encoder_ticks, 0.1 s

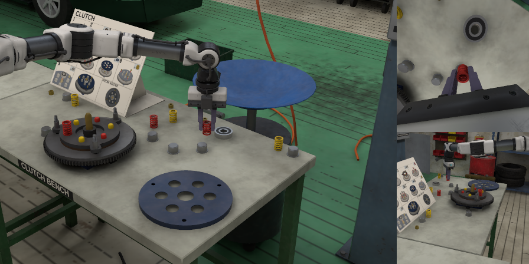R joints -33 80 94 67 -83 -82 -85, 872 -9 72, 1 0 -100, 77 -63 1, 25. Torso joints 666. Base. Camera 35 -1144 820, 51 72 -48, 82 -57 1
1671,2964,3115,2807,1108,1110,1082,25,666,0,0,2048

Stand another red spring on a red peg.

1561,2975,3125,2982,1111,1091,1017,16,666,0,0,2048
